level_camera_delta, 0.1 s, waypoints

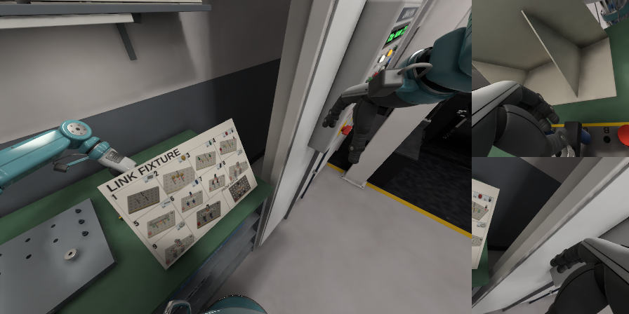R 218 199 265, 0 100 0, 3 0 100, 96, tips 15 -12 123, 21 106 124, 4 106 125. L -368 464 348, 0 100 0, -100 0 10, 15, tips 26 -42 119, 24 -72 125, 6 -72 125. Base. Camera 557, 0 69 72, 100 0 0

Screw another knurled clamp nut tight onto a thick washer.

R498500501500500500500 L483503507501498501531t496532506i500501500m500500500 B500500500
